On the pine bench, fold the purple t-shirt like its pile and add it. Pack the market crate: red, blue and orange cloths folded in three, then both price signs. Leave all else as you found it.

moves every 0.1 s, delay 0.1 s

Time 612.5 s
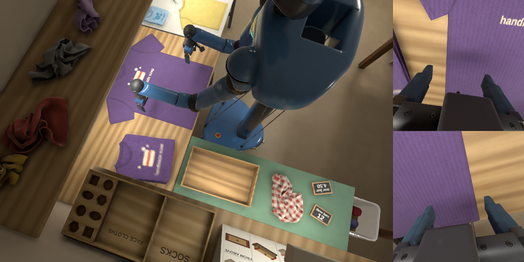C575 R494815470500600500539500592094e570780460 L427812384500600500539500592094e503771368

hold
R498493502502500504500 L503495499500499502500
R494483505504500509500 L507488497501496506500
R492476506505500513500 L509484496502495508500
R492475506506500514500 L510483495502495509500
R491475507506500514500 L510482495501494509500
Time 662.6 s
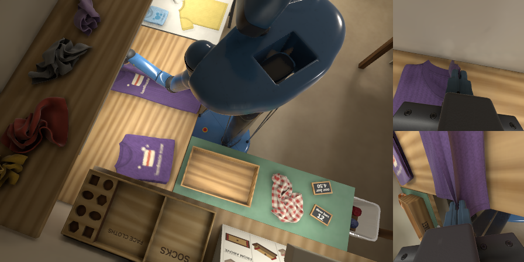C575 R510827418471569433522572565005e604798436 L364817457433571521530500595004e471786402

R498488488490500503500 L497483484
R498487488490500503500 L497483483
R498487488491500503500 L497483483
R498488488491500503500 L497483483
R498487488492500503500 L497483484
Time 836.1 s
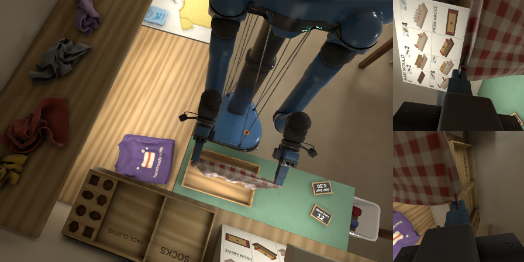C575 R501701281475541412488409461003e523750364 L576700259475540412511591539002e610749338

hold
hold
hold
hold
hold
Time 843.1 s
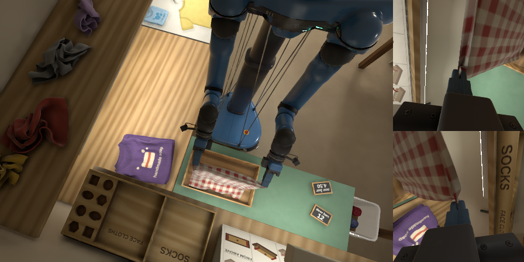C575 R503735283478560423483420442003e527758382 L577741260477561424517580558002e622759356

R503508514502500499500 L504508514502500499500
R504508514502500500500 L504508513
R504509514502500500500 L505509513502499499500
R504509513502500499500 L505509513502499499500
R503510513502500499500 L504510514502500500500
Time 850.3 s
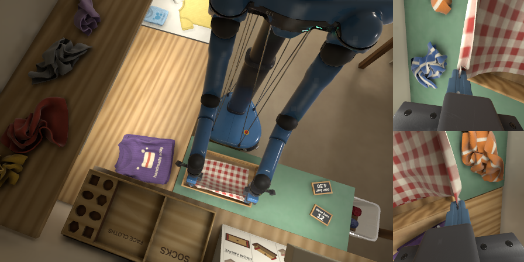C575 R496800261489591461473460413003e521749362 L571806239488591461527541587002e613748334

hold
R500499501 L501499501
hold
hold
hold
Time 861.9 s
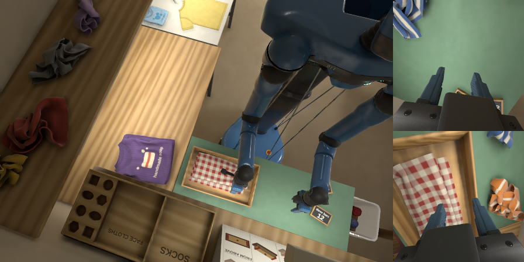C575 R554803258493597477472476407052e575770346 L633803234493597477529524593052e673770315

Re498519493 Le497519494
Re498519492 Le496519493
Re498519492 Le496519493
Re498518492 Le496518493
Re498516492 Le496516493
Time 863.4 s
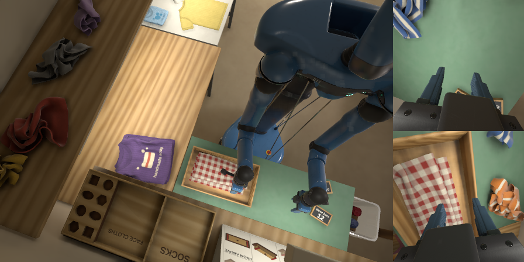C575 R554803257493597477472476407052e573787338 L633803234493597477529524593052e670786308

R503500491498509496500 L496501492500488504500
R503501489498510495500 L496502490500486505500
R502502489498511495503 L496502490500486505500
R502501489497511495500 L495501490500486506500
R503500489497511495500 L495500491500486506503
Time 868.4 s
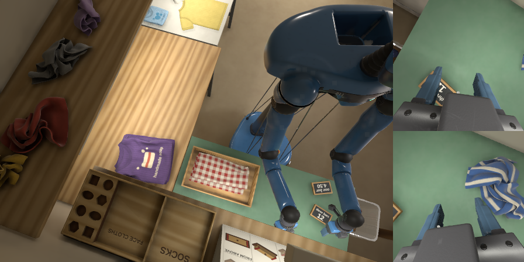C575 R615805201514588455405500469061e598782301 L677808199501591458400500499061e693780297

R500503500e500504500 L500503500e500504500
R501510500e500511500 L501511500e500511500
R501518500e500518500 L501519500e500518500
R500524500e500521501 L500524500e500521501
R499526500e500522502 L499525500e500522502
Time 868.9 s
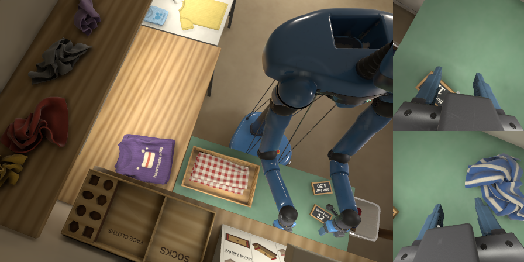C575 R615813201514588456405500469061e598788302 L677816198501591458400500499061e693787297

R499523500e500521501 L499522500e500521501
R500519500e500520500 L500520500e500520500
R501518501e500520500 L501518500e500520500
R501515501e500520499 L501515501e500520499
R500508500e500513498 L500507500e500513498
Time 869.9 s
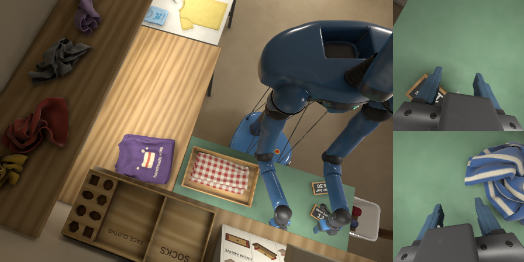C575 R615824201514588455405500469061e598801301 L677827198501591458400500499061e693799297

R497501492504503501500
R494503483508506502496
R493505480510508503500
R493506481510509503494 L500501500
R494507483510508503500
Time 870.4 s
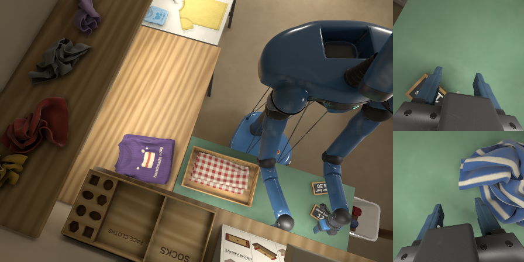C575 R613827193507594467402500480055e600793289 L677827198501591458400500499061e693799297

R495508486510508503500
R495509489510508503500
R496510491510508502496
R497511493509508502500
R498512495507507502500
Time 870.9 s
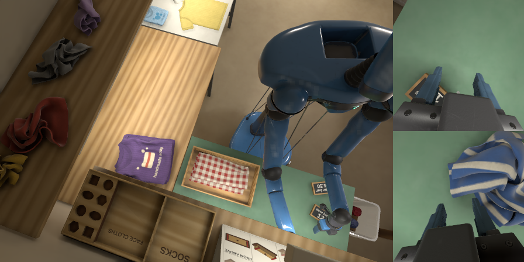C575 R610832187498599485400498495051e602781275 L677827198501591458400500499061e693799297

R500514497504504501500
R500517498502501501500
R500521498
R500522499
R500515499
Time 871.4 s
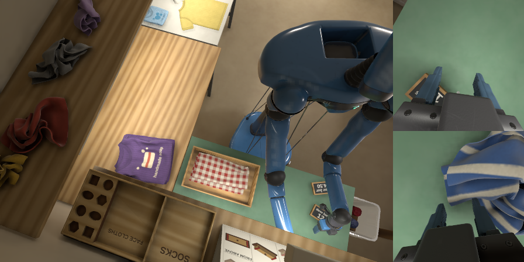C575 R610843186496599490400496498051e602777270 L677827198501591458400500499061e693799297

hold
R500500500
hold
hold
hold
hold
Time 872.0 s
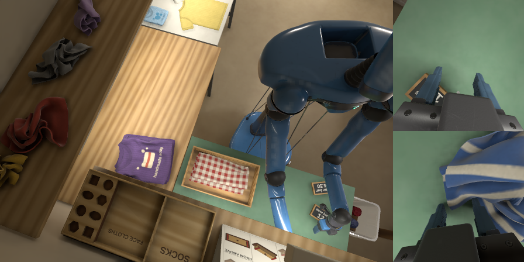C575 R610844185496599490400496498051e602776270 L677827198501591458400500499061e693799297

R500492500
R500484500
R500484499500498500500
R500488497500496500500
R501491493500493500500
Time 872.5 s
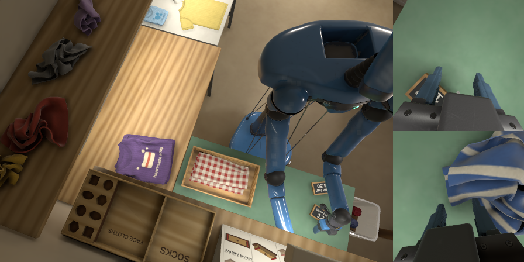C575 R610838185497599489400496495051e602776270 L677827198501591458400500499061e693799297

R502496490500491499500
R501502493499493499500
R500508498
R500516500500500500500
R500519500
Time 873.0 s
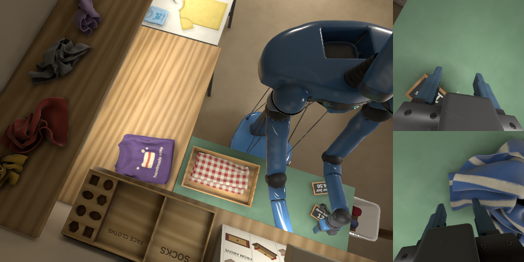C575 R610841182499599489401497486051e602773267 L677827198501591458400500499061e693799297

R500513500
hold
hold
hold
hold
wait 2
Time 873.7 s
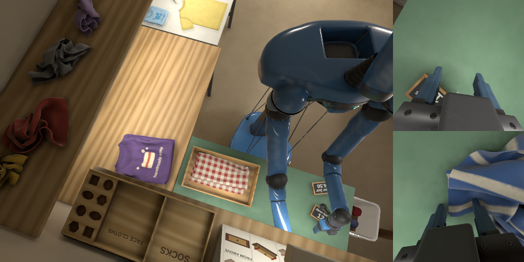C575 R610844182499599489401497486051e602772267 L677827198501591458400500499061e693799297

R501501500
R500502500
R500503500
R500503500
R500503500
hold
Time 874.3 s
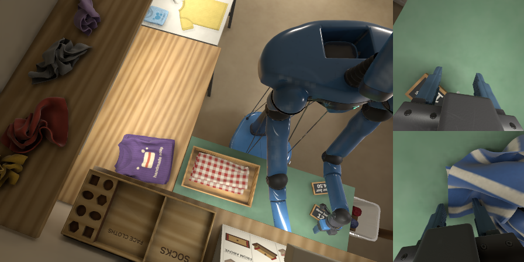C575 R610845182498599489401497486051e603771266 L677827199501591458400500499061e693799297

hold
hold
hold
R500503500
hold
hold
R500503500500500500495
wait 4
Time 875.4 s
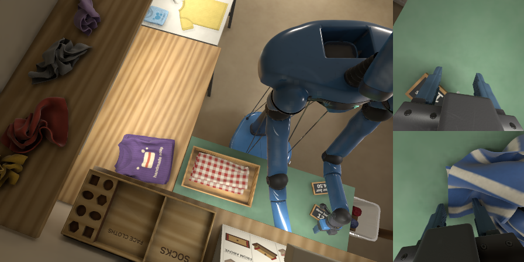C575 R611845182498599489401497486046e603771266 L677827199501591458400500499061e693799297

hold
R500503500500500500495
R499503500
R498503500500500500495
hold
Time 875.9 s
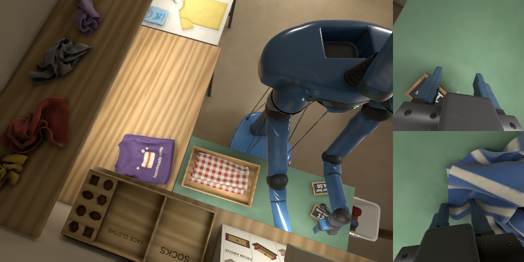C575 R610845182498599489401496486037e602771266 L677827199501591458400500499061e693799297

R498503500500500500495
R497503500
R497503500500500499494
R497503500
R498503500500500500495
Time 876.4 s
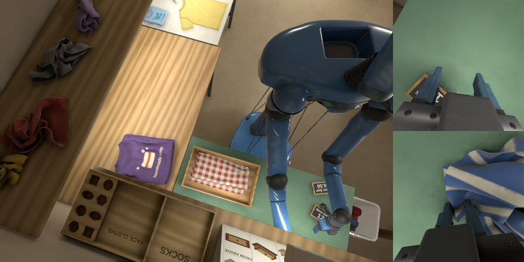C575 R609845181498599488401497486026e602771266 L677827199501591458400500499061e693799297

hold
R499504500500500500495
R498503500
R499503501501500499495
R498503500
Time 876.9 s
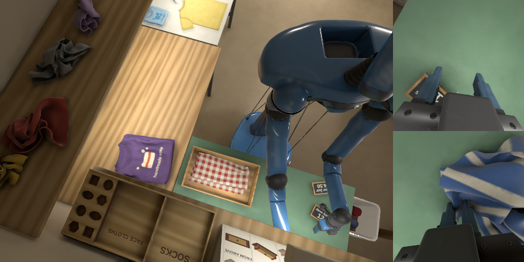C575 R608845181498599488401496486013e601770266 L677827199501591458400500499061e693799297

R498503500500500500495
hold
R498504500500500500495
R498503500500500500495
R498504500
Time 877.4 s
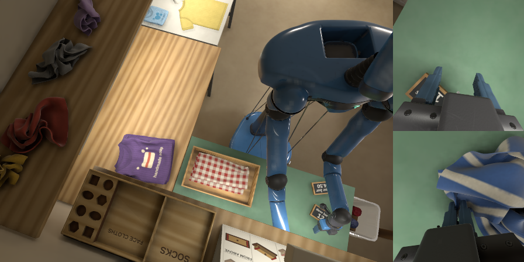C575 R607845181498599489401496486006e601770265 L677827199501591458400500499061e693799297

R499506500
R499506500
R500505501
hold
hold
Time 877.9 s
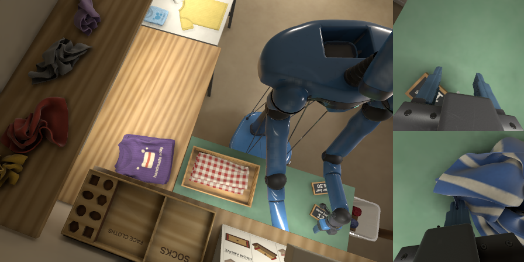C575 R606844181497599488401496486003e601771266 L677827199501591458400500499061e693799297

hold
R502495502498496497500
R502484505495492496500
R501476507493491496500
R502473509492490496500
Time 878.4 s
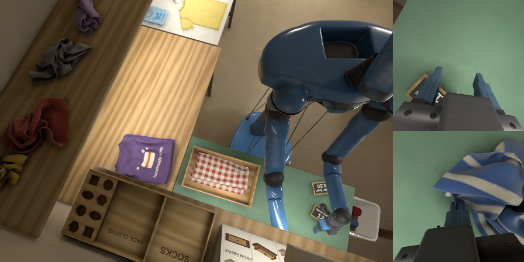C575 R607840182502599484402498479003e599780273 L677827198501591458400500499061e693799297

R503474510493489498500
R504478511493488503500 L500499501
R505482510493488507500
R506485510494488508500
R505486510494489508500
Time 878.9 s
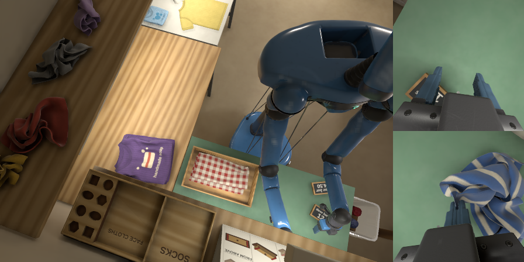C575 R609828188503596471409491459003e600789283 L677827199501591458400500499061e693799297

R505486510494489508500
R506487511494488508500
R506488511494488508500
R506488510494489508500
R505488509494489508500
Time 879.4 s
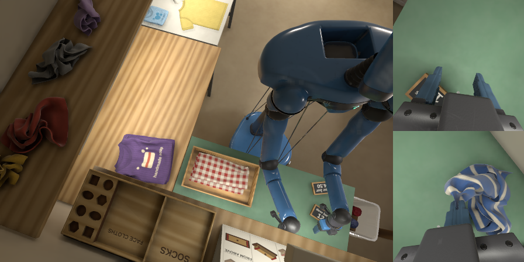C575 R612821194496592460423472443003e602795292 L677827199501591458400500499061e693799297

R505488509493489508500
R505487508493489507500
R504485507494489507500
R504484506494488508500
R503483505494489508500
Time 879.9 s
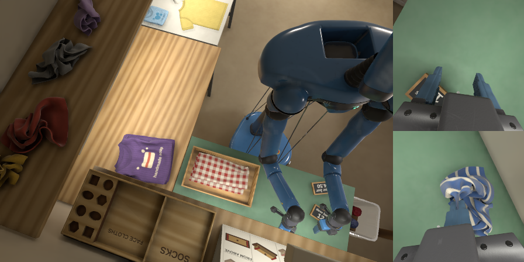C575 R615813198494585448442454433003e603799299 L677827199501591458400500499061e693799297

R502481505494489508500
R502480505493489508500
R502479505493489508500
R502478505494488508500
R502477504494488508500
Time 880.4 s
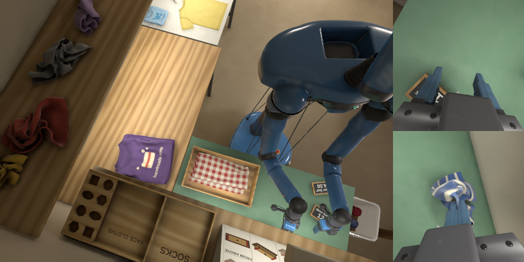C575 R616802201494577436465438429003e603801303 L677827198501591458400500499061e693799297

R501477503493489508500
R501476503493489508500
R501475503494489508500
R501474503494489507500
R500478502495491506500
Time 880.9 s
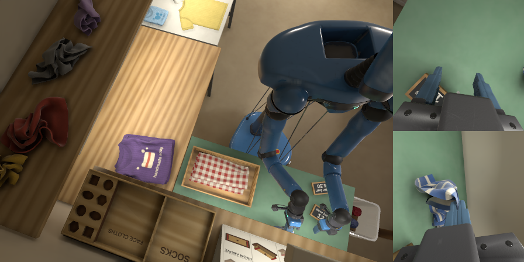C575 R617789202498568426491427433003e603802304 L677827198501591458400500499061e693799297

R499489501497495504500
R500497500
hold
hold
hold
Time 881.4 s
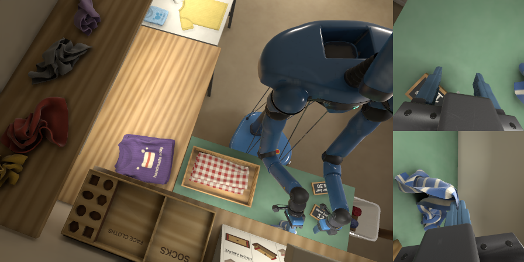C575 R616785203499565424499424435003e603801304 L677827198501591458400500499061e693799297

hold
hold
hold
hold
B495500500
B483500500
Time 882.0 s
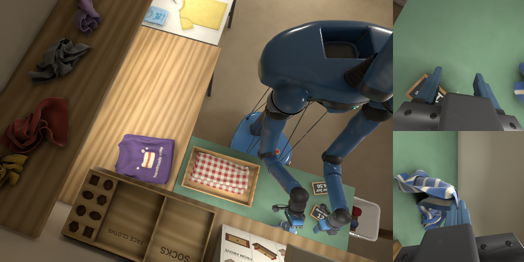C575 R616785203499565424499424435003e603801305 L677827199501591458400500499061e693799298

B468500500
B455500500
B448500500
B445500500
B449500500
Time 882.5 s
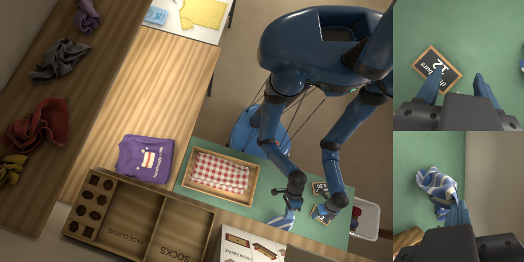C575 R617784228499565424499424435003e603801329 L677827224501591458400500499061e693799322

B459500500
B473500500
B488500500
hold
hold
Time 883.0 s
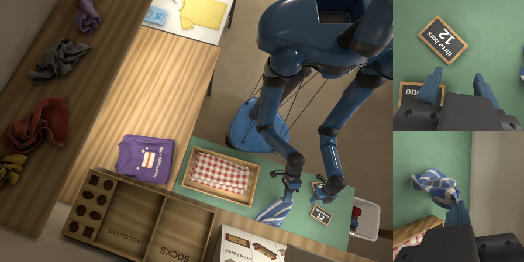C575 R617784241499564424499424436003e603802342 L678827237501591458400500499061e693799335

hold
hold
hold
hold
hold
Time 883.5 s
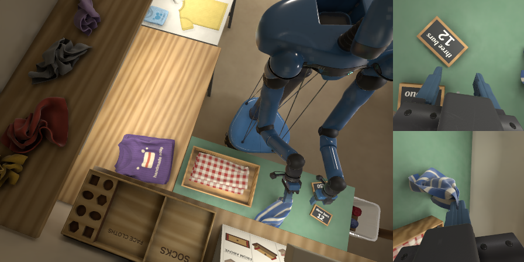C575 R617784241499565424499424435003e603801341 L678827236501591458400500499061e693799335

hold
hold
hold
hold
hold
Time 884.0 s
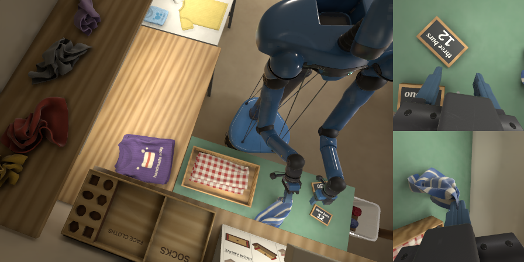C575 R617785240499565424499424435003e603801341 L678827236501591458400500499061e693799335

hold
R500498500 L500498500
R500493500e500493500 L500493500e500493500
R500486500e500486501 L500486500e500486500
R500481501e500481501 L500481500e500481500
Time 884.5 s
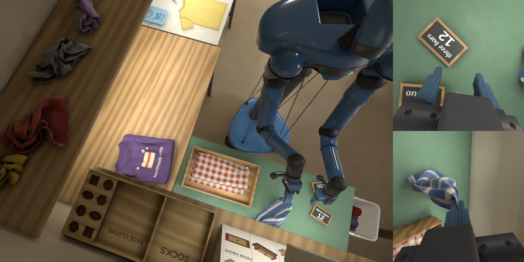C575 R617781240499565424499424435003e604798341 L677824236501591458400500499061e693796334

R500478501e500480499 L500478501e500480500
R500473500e501478496 L500473501e500479498
R500475500e501479497 L500476500e500479499
R500479500e500480500 L500479499e500480500
R500480500e500480501 L500480500e500480500
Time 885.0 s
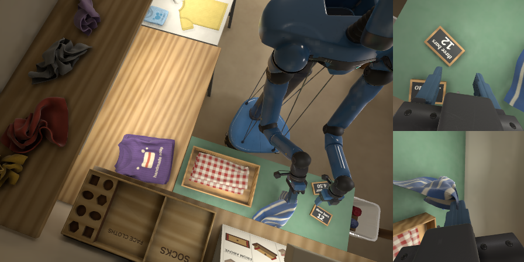C575 R617769240499565424499424435003e604787340 L678811236501591458400500499061e693785334

R500479501e500480500 L500479501e500480500
R500480501e500480501 L500481501e500480500
R500480500e500480501 L500481500e500480500
R500480500e500480500 L500479500e500480500
R500481500e500481501 L500480500e500480500
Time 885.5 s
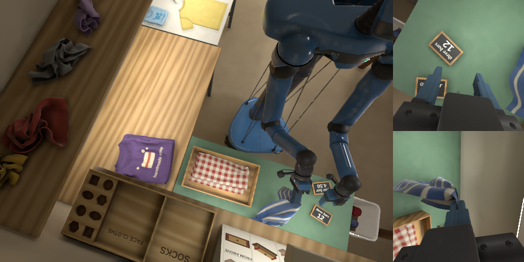C575 R617757240499565424499424435003e604776340 L677800236501591458400500499061e693774334

R500481500e500480501 L500481500e500480500
R500479501e500479500 L500479500e500480500
R500479501e500480500 L500479501e500480500
R500479500e500480500 L500480501e500480500
R500480500e500480500 L500481500e500480500
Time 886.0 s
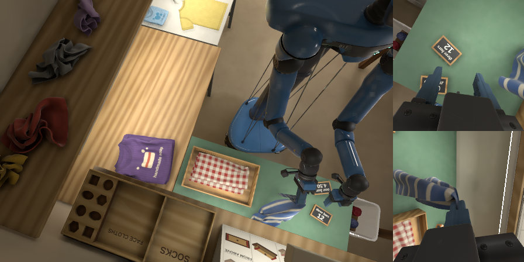C575 R617747240499565424499424435003e604765340 L677789236501591458400500499061e693762334

R500480500e500480500 L500480500e500480500
R500481500e500481501 L500481500e500480501
R500485501e499482504 L500485500e500481502
R500491501e499487504 L500491500e500486502
L500496501
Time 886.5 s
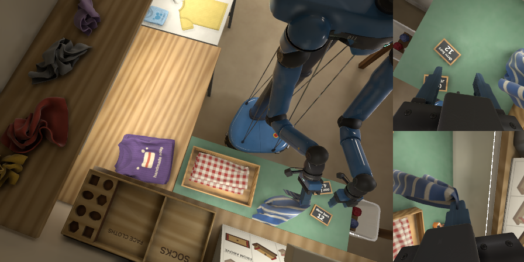C575 R617738240499565424499424435003e603755341 L677780236501591458400500499061e693752335

hold
hold
hold
hold
hold
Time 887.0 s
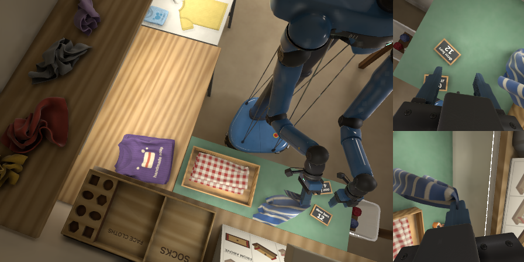C575 R617738240499565424499424435003e603755342 L677780236501591458400500499061e693752335

hold
hold
hold
hold
hold
hold
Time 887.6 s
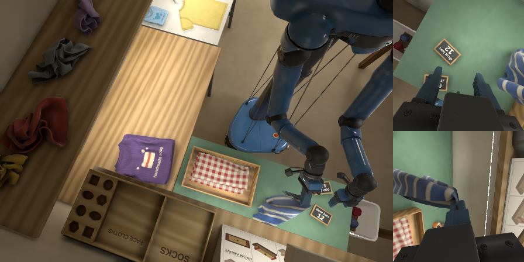C575 R617738240499565424499424435003e603755342 L677780236501591458400500499061e693752335

hold
hold
hold
hold
hold
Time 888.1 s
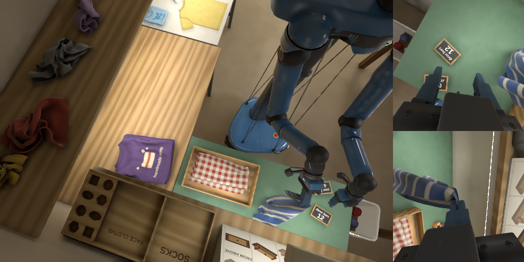C575 R617738240499565424499424435003e603755341 L677780236501591458400500499061e693752335

hold
hold
hold
hold
hold
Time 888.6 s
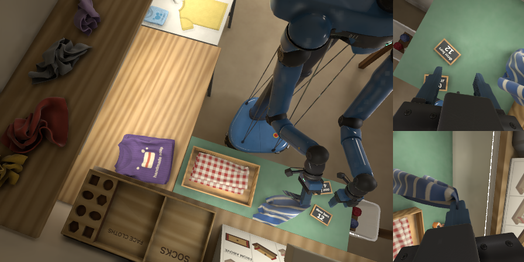C575 R617738240499565424499424435003e603755341 L677780236501591458400500499061e693752335

R501491501499500500500 L496497508496504502500
R501484501497500500500 L492495516491509504500
R501481502496500500500 L490494520489511504500
R501480503497500500500 L490493521490510504500
R500480503497500500500 L490493521490510505500
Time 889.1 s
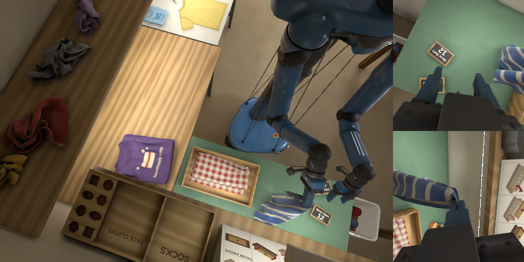C575 R617731241500562421499421439003e604754339 L673778244489584446401495513061e696758348

R500482501497500500500 L490494520490510505500
R500483500497500500500 L490494519490510504500
R501482501497500501500 L490494519490510504500
R501481502497500501500 L490494520490511505500
R501481502497500500500 L491493521490511505500
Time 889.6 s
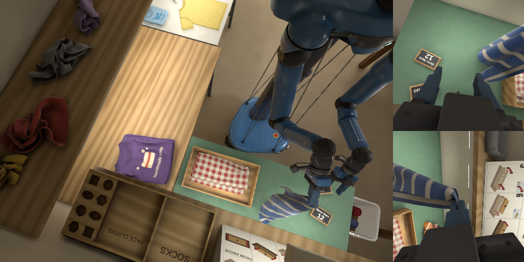C575 R618721241499557418499418443003e606752336 L668775255470570436406491534061e700762366

R501481502496500500500 L490493521489510504500
R501482502496500500500 L490493521489510504500
R500482501497500500500 L489493521490510505500
R500482501497500500500 L490493521490510505500
R500482501497500500500 L490494521490510505500
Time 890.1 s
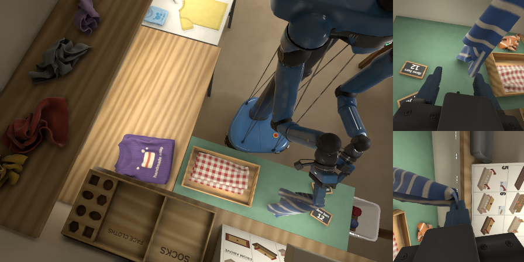C575 R618711242499552414499414448003e607749332 L662771266452554431415493553061e704762382

R501482501497500500500 L490493521490510504500
R501481502497500500500 L490493522490511504500
R500482502497500500500 L490493522490511505500
R500481502497501500500 L490493522490510505500
R500483501497501500500 L491493521490509504500
